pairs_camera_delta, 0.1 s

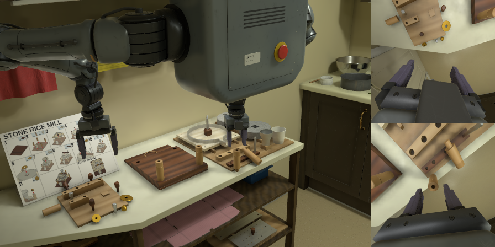R 215 81 1467, 6 92 38, 99 -10 9, 52. L -286 96 1161, 7 92 38, 99 -11 8, 94. Base. Camera 776, -6 -93 -37

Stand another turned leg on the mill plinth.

R: position x=+1 y=+10 z=+5 | base forward=+0 left=+0 turn_left=+0.0
